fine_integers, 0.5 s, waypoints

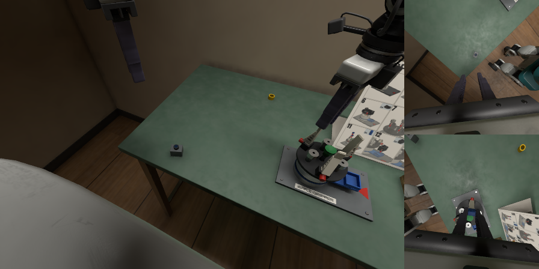R 564 -105 198, 0 0 -100, 87 -49 0, 22. L 400 329 306, 0 0 -100, -61 -79 0, 36. Base. Camera 140 35 511, 59 29 -76, 44 -90 0
56361,-10499,19833,27121,15798,46,2226,40028,32898,30643,29751,-10075,14,3561,0,0,0

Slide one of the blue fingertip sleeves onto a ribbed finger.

56356,-10492,18252,27126,15790,42,0,40107,32798,30628,29751,-10078,14,3561,-1,0,-5
